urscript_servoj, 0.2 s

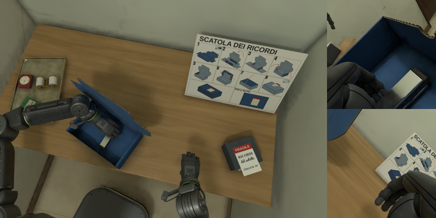R joints 64 74 -45 126 72 -67 30, 492 -253 913, 19 7 -98, 92 34 21, 26, tips 12 20 105, 18 58 105, 3 59 105, -11 59 102, -23 61 92. L joints 88 45 -91 96 122 -62 -57, 485 91 801, -1 -7 -100, 16 98 -7, 26, tips 13 -18 105, 18 -57 105, 3 -56 106, -10 -56 102, -23 -53 92. Torso joints 531. Base. Camera 384 -226 1769, 30 15 -94, 43 -90 -1
servoj([1.1162, 1.2897, -0.7832, 2.1907, 1.2550, -1.1731, 0.5307]) # right
rq_move(173) # right
set_thumb([0.012, 0.020, 0.105]) # right
set_index([0.018, 0.058, 0.105]) # right
set_middle([0.003, 0.059, 0.105]) # right
set_ring([-0.011, 0.059, 0.102]) # right
set_little([-0.023, 0.061, 0.092]) # right
servoj([1.5382, 0.7816, -1.5866, 1.6778, 2.1269, -1.0847, -0.9992]) # left
rq_move(172) # left
set_thumb([0.013, -0.018, 0.105]) # left
set_index([0.018, -0.057, 0.105]) # left
set_middle([0.003, -0.056, 0.106]) # left
set_ring([-0.010, -0.056, 0.102]) # left
set_little([-0.023, -0.053, 0.092]) # left
set_torso([0.531])
set_base([0.000, 0.000, 0.0000])

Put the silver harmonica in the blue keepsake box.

rq_move(174) # right
set_ring([-0.011, 0.060, 0.102]) # right
rq_move(126) # left
set_thumb([0.013, -0.010, 0.105]) # left
set_index([0.018, -0.066, 0.105]) # left
set_middle([0.003, -0.066, 0.106]) # left
set_ring([-0.010, -0.066, 0.102]) # left
set_little([-0.022, -0.065, 0.092]) # left
set_base([0.000, 0.000, -0.0003])
